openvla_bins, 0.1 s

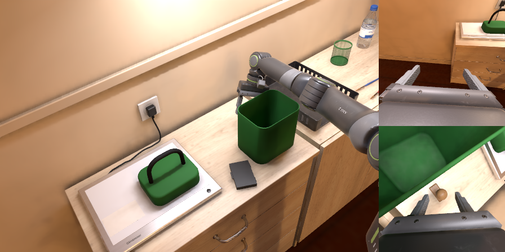R 229 -55 1278, -17 90 40, -98 -11 -17, 66. L -86 566 555, -53 -3 84, 78 -41 48, 110. Camera 940, -11 -72 -68

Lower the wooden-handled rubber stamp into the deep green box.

128 132 130 128 128 128 153 128 128 128 128 128 128 255
